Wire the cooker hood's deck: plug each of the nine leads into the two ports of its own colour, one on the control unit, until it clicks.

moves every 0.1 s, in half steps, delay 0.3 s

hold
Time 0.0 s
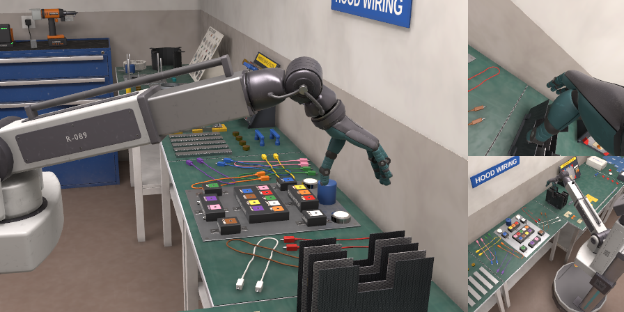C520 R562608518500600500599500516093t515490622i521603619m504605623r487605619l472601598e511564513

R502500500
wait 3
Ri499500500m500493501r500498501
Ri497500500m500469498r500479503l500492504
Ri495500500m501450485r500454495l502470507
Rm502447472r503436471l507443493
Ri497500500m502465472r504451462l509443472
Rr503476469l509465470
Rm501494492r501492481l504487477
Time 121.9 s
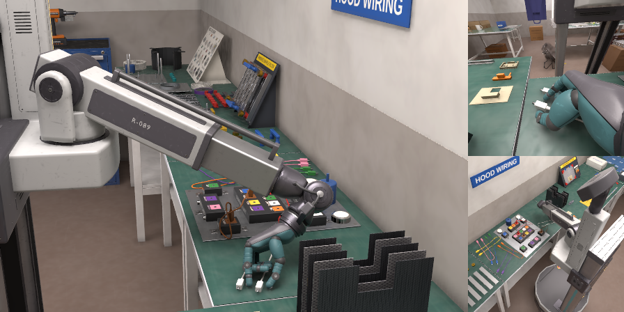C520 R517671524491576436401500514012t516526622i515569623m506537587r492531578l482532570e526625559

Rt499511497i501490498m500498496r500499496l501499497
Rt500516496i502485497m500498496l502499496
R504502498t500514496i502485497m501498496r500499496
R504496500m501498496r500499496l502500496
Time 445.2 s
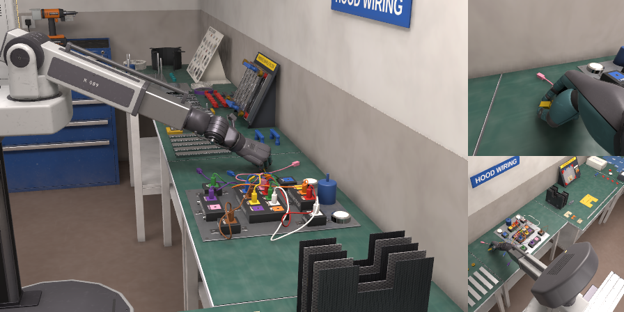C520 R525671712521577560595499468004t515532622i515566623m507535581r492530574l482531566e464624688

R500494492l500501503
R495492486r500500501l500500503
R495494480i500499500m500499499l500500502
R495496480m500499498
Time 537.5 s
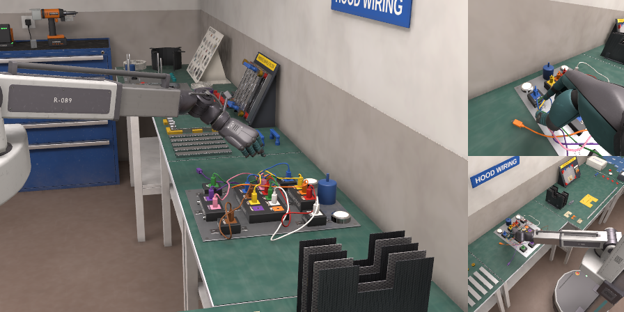C520 R517649671543580542571499429012t515526622i515569623m506536587r491531578l482532570e457605650

R501542520
R504532510
R506526502
R504514498
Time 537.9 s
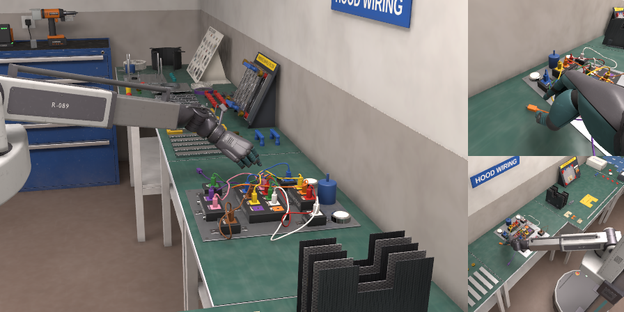C520 R516658679547576544568500427012t515526622i515569623m506536587r491531578l482532570e455614657

hold
hold
hold
hold
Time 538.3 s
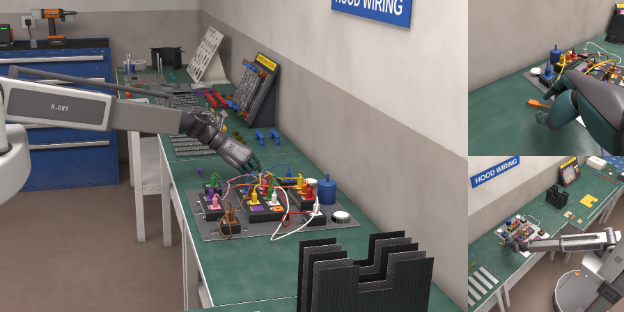C520 R516663680547577544568500427012t515526622i515569623m506536587r491531578l482532570e456619658

hold
R504498498
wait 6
R524514505i500498500
R545526512500498500500t500505499i501492499m500500499r500500499l501500499
R543530512t500501500i500498500m501500500l501500500
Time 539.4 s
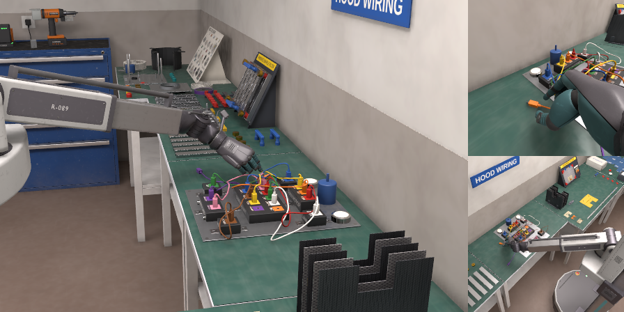C520 R517663680547577544568500427012t515526622i515569623m506536587r491531578l482532570e456619658

R528526505t500501500m500500501l500500501
R516522499m500500501
R508518498
R504514496i500501500
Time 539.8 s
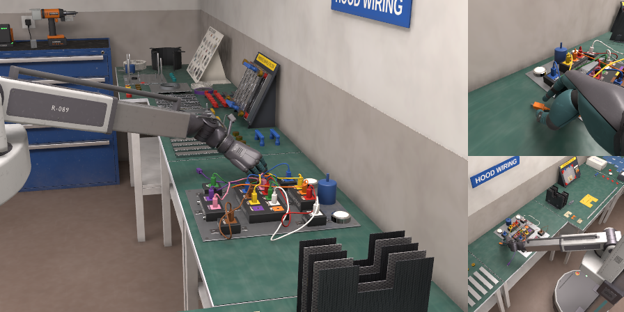C520 R523667682547577544569500428007t515528622i515564622m506536586r491531578l482532570e462623660

R502510496
R502508498
Rt497500500
hold
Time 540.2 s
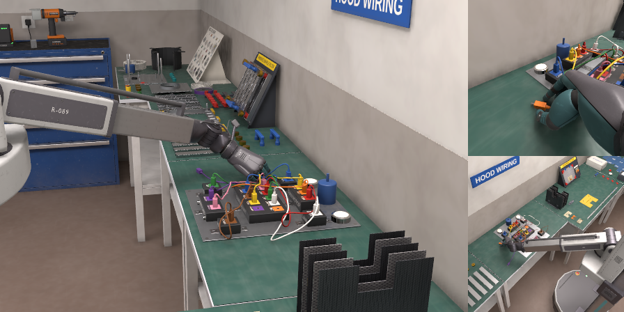C520 R525671682547577544569500428009t517528622i515567623m506536587r491531578l481532571e464627660

hold
R502502500t497503500i500496499
R502500500t498504500i501494499
R502498500i500496499
Rt498504500i500501500
Rt498504500
Rt499504500i500503501
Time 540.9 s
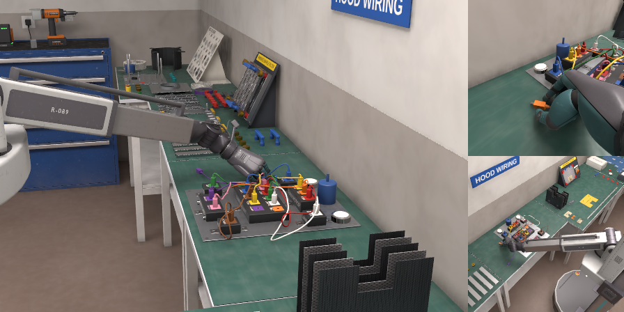C520 R525671682547577544569500428005t517529622i516562622m506536587r491531578l481532571e464626661

Rt499505500i499507501
Rt499505500
Rt499504500
Rt499504500
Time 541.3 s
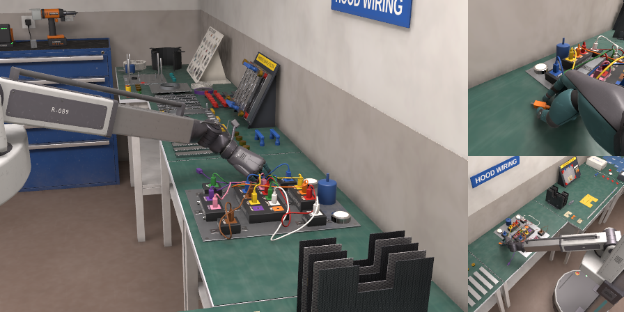C520 R525671682547577544569500428002t516533622i516565622m506536587r491531578l481532571e464626661

Rt499504500
Rt499504500
Rt499505500
Rm500500499
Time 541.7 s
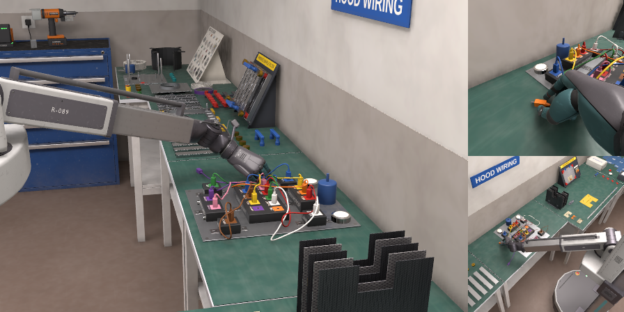C520 R525671682547577544569500428000t516538622i515570623m506536587r491531578l481532571e464626661

Rt498506499
Rt498506499
Rt498506499
Rt498506499
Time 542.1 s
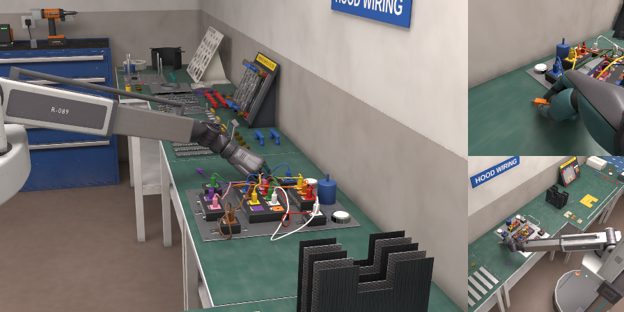C520 R525671682547577544569500428000t517540623i515570623m506537587r491531578l481532571e464626661

Rt498504498i500496500
Rt499509496i501489499m500498498r500500498l501500499
Rt500515492i502483497m500498496r500499496l502499497
Rt501519491i503482496m500498496r500499496l502499496
Rt500517493i502486497m500498496r500499496l502499496
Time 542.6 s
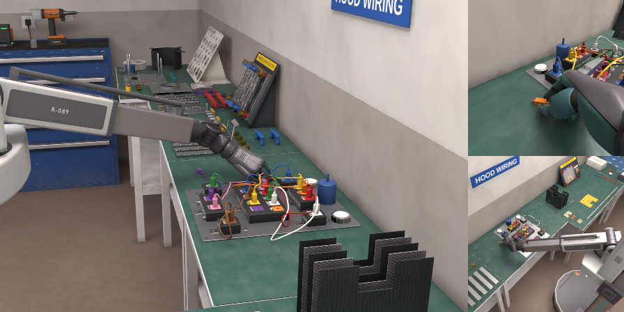C520 R525671682547577544569500428000t517542623i515569623m506538587r491531578l481532571e464626661

Rt499511496i501491499m500498496r500499496l502500496
Rt499509496i501493499m500498496r500499496l501500496
Rt499510496m500498496r500499496l501500496
Rm501498496r500499496
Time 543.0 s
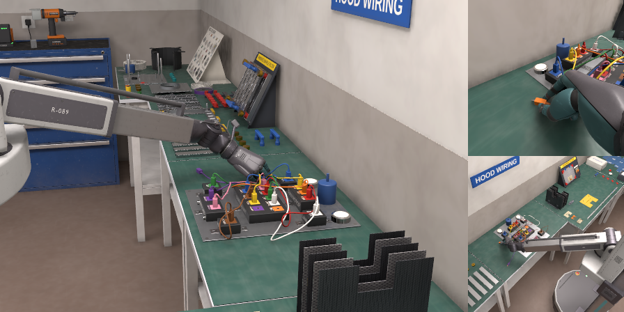C520 R525671682547577544569500428000t517542623i515565623m506537585r492530575l483531566e464626661

Rm501499496r500499496l501500497
hold
Rm500499496r500500496
hold
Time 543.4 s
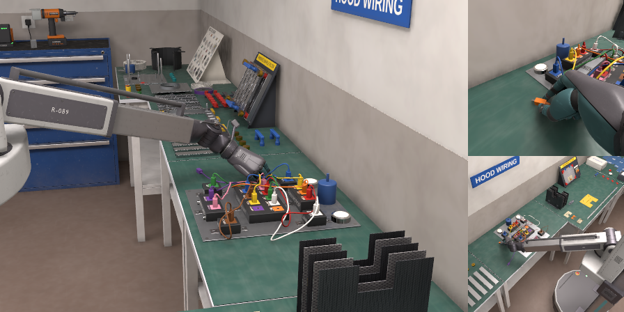C520 R525671682547577544569500428000t517542623i515565623m507536581r492529568l484530559e464626661

R500502500
Rm500499496
Ri501492499m500499496r500500498
Rt499512495i501490498m500499496r500500497l500501500
R502492498t500518492i502484496m501499497
R500476498t501524488i504477494m501499497
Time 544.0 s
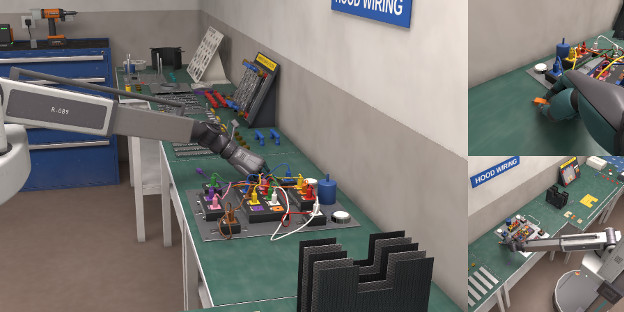C520 R525671682547577544569500428000t517542623i515565623m506535578r492529567l483530559e464626661

R496456496500496502500t501522489i503479494m500499497r500500497l501500500
R488440492498492504500t501514494i502488498m500499496l501500499
R481434487492480506500t500515494
R477438485486466511500
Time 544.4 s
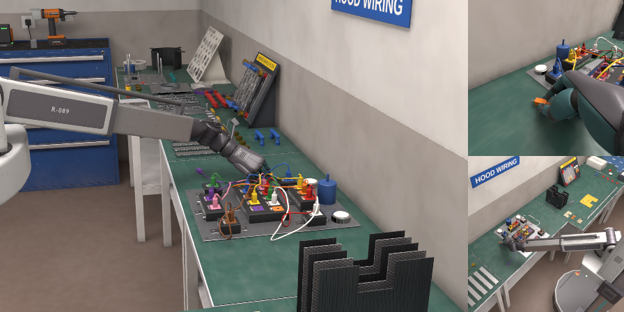C520 R525669683547577544569500428000t516543622i515565623m507534575r492529565l483531558e464624661

R475446481484458513500m500499498
R473454479482454511500
R473458475480454509500
R473464473478454509500
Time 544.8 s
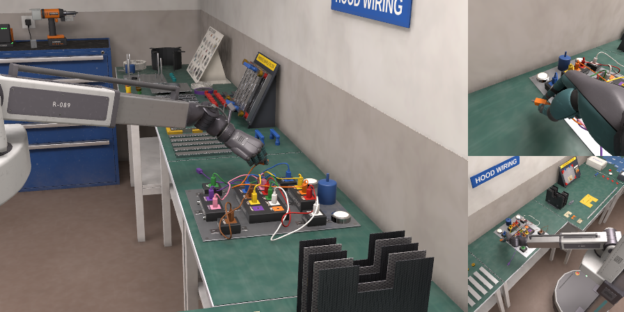C520 R520655680533582546581500442000t516542623i516565623m507534572r492529564l483531556e462607651

R473468471478454509500
R473472467478454507500
R475474465478454503500
R479478463478454501500
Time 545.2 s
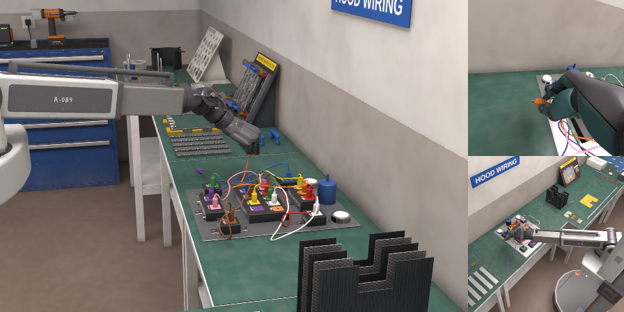C520 R514647676515590542595499468000t515542623i516565623m507533572r492529564l483531556e461599643

R478480461478454499500
R480482459476454499500
R482484457476454497500
R484486457478454495500
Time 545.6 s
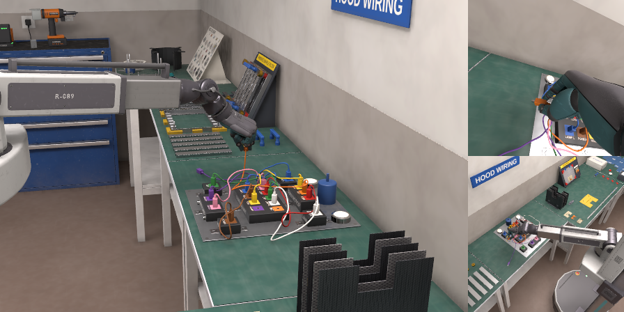C520 R508642668500596529600499501000t515542623i516565623m507533572r492529564l483531556e461591633

R484488455480454493500
R486488455480454491500
R488490452480454489500
R490492450481454487500t502517493i501487497
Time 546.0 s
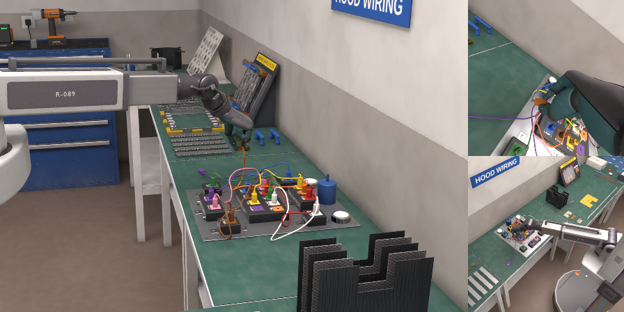C520 R503638657496599510592500539000t515542623i516565623m507533572r492529564l483531556e460586622

R494494448483454487500t502516493i501488497
R498496450483454485500t502517493i501486497
R502496450485456483500t503519492i503483496
R506498450487456482500t503521490i503480495
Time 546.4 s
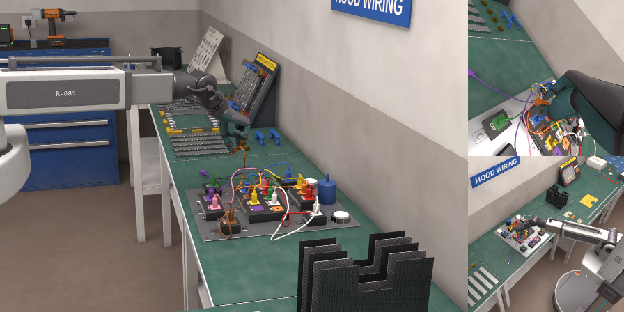C520 R500636647505600495574499567000t515542623i516565623m507533572r492529564l483531556e459583612

R510500450487454480500t503524488i503477493
R514502449489454480500t504526486i504475492
R518504451491454480500t504528485i505472491
R524506453493454478500
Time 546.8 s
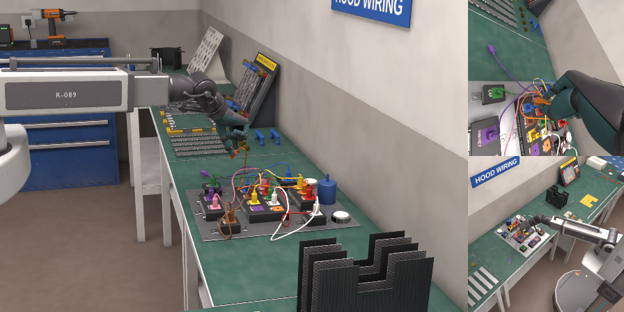C520 R501635637518598490551500586000t516542623i516565623m507533572r492529564l483531556e459583604

R526508455495454478500
R528508457497454478500i505473491
R530510457499454478500
R532512459501456478500
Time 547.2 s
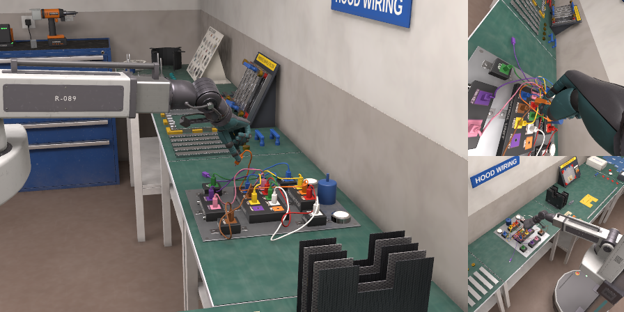C520 R506636626538592494515500599000t516543623i515564623m507533572r492529564l483531556e463586590

R532516459503456478500
R534518461505454478500
R537520463507454478500
R537524465509454480500
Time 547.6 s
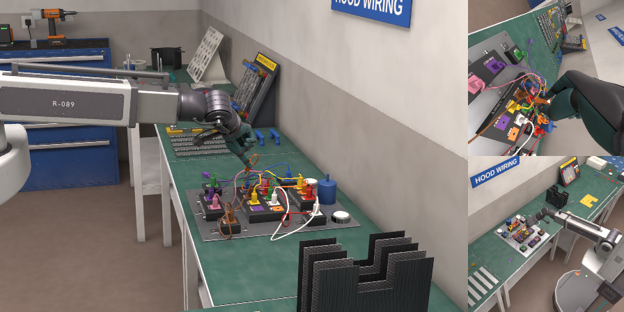C520 R512638619551586507486500599000t516543623i515564623m507533572r492529564l483531556e469589581

R539530466509456482500
R543536468511458482500
R539540472510468488500
R533540477504484494500t503526486i504475492
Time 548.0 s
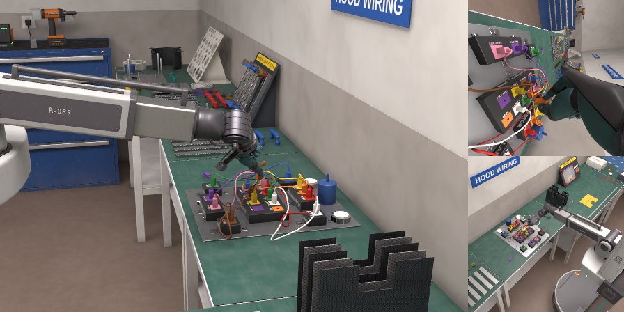C520 R520643612558574534450500586000t516543623i515564623m507533572r492529564l483531556e485599567

R525536483t502519492i503483496m500499498
R520528489t501514494i502488497
R512518494
hold
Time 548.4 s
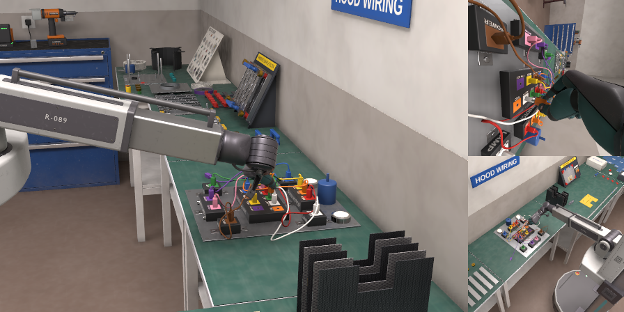C520 R528651607556567549434500575000t515543623i515565623m507533572r492529564l483531556e496609561

hold
R500500498
hold
Rt501513495i501488498
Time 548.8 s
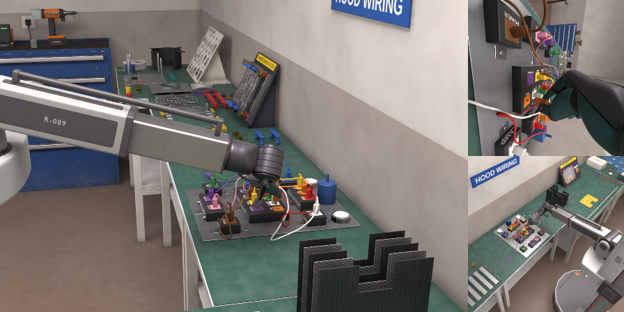C520 R529654606556568548434500575000t515543623i516565623m506533571r492529564l483531556e498610560

Rt501512495i501489498
Rt501511496
Ri501490498
Ri501491499m501499499l500500501
hold
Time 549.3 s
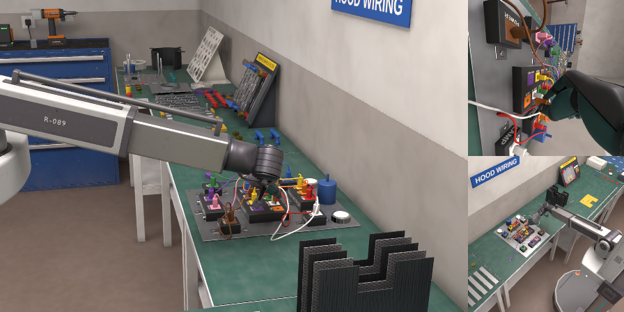C520 R529654606556568548434500575000t515542623i515565623m506533571r492529564l483531556e497611560

Rt501511496m500499500l500500502
R506504502502500504500i501492499r499501500l501500502
R512510506506500508500
R512514506508500510500
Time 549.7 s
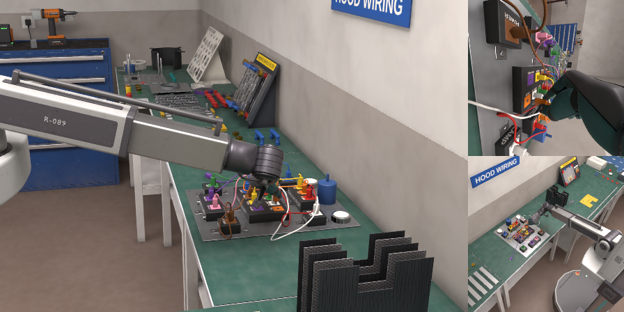C520 R529654606556568548434500575000t515542623i515565623m507533571r492529564l483531557e497610560

R506514506m500500501
R502512506
R500510506
R500508506
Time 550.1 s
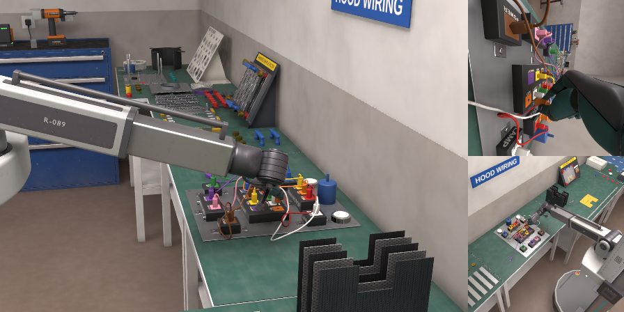C520 R531656607552569551434494575000t515542623i515565623m506533572r492529565l483531558e501614560

R500506506
R500506502
hold
R502504496
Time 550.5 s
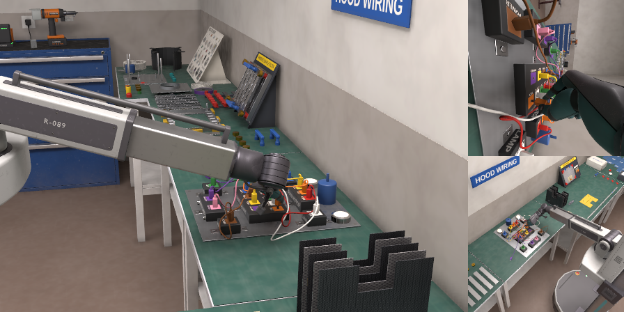C520 R531658608552568551435494575000t515542623i515565623m506533572r492529565l483531558e501616561

R502504494
hold
R500504496t503514494i502490498m501499499
R500504498t503515494i502488498r500500498l501500500
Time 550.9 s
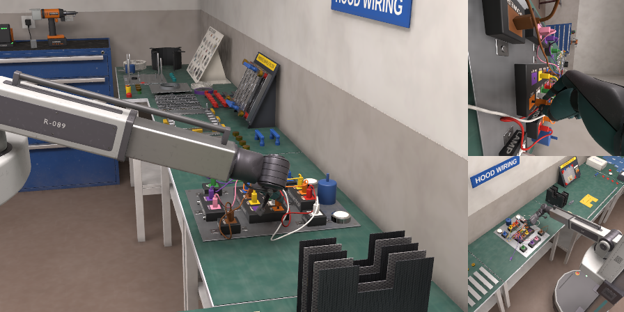C520 R531659608552568551435494575000t514542623i515565623m506533572r492529565l483531558e501616561

R502504500t503516493i502486497m500499498
Rt503517493i502483496m500499498
Rt504519492i503482496
hold
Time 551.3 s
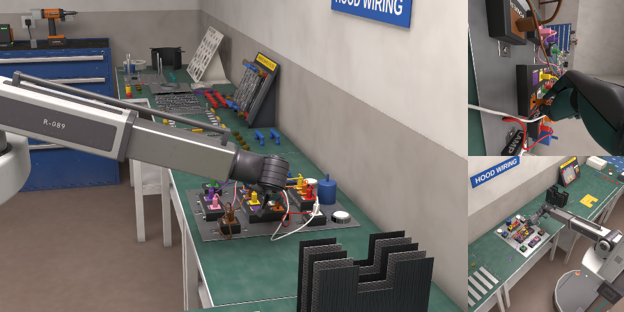C520 R531659608552568551434494575000t514543622i516566623m507533572r492529565l483531558e501616561

hold
Rt504519491i502483496
R504502500494500504500i501484496
R504500502485500515500t504518492i501485496
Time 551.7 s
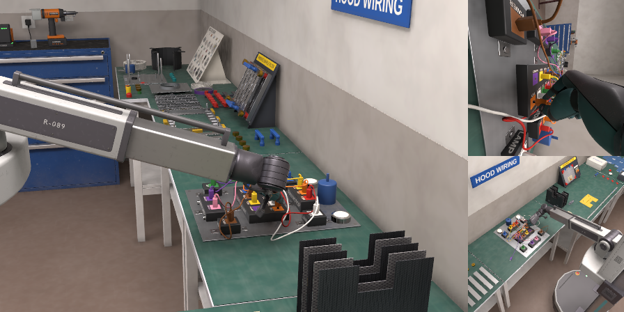C520 R531659608552568551434494575000t514542623i516565623m506533572r492529564l483531557e501617561

R506498504477500523500
R506498504473500527500
R506498500473500527500i502486497
R506498498473500527500t504517493
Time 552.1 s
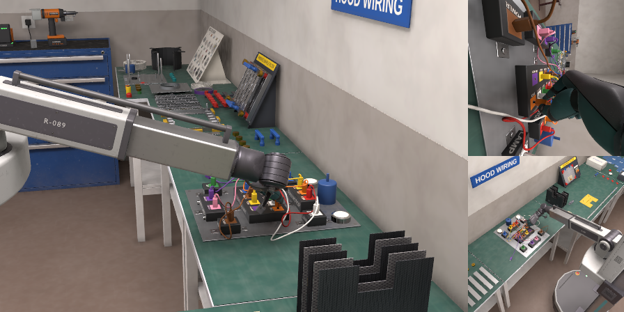C520 R531659608549573548435494575000t514542623i515564623m507533572r492529564l483531557e503614563

R506498500473502527500
R506498504473502527500t503515494i501489498
R506498506475500527500t502514494i501490498
R506500506475500527500t502510496i501495499
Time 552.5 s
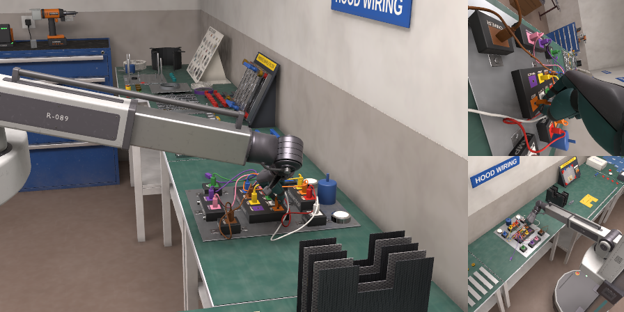C520 R531659608531590530436497577000t515542623i515564623m507533571r492529564l483531557e513607571

R506500504475500525500m500500501r499500500l501500502
R504500504477500523500m500500502l501500503
R504500500487500515500t500509497m500500503r499500501
R502500498500500502500t500510497i501493499
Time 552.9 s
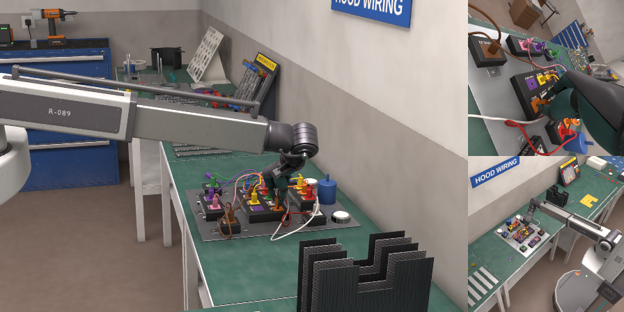C520 R531659608512599511437499577000t515542623i515565623m507533571r492529564l483531557e523604580

R498500496506500494500t501511496i501491499m500500501
Rt501513495i501490498m500499499r500500497l501500500
R500502498t501511495i501491498l500500499
Rt501509497i501493499m500499500l501500500
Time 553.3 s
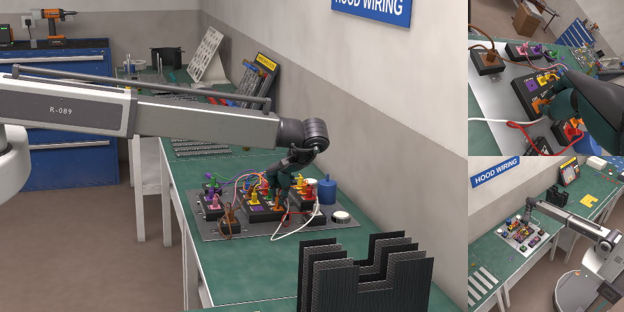C520 R532659608504600504437500577000t515542623i516566623m507533573r492529567l483531559e526604582

Rt501509497m500500501r500501499l501500502
Rt501511496i501491499l501500502
Rt501512495i501489498m501499499r500500498l501500500
Rt502516493i502486497
